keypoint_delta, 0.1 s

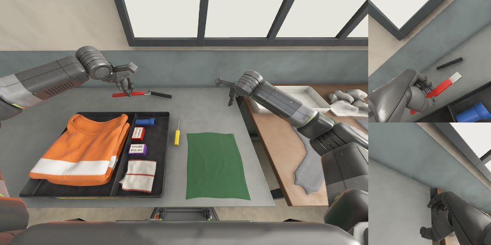R 247 445 488, 3 99 10, 32 -10 94, 52, tips 15 13 124, 21 80 125, 4 80 125, -13 81 121, -28 83 110. L -260 383 470, 0 100 0, 5 0 -100, 12, tips 16 -32 124, 22 -60 126, 4 -59 125, -12 -58 121, -28 -57 109. Base. Head 0 50. Camera 562, 0 80 60, 100 0 0

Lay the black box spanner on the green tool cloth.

R502500500501500504498501495t500500500i500500500m500500500r500500500l500500500 L502499500499500512500500487t501473489i498518493m500507497r500505498l500500500 B501504504
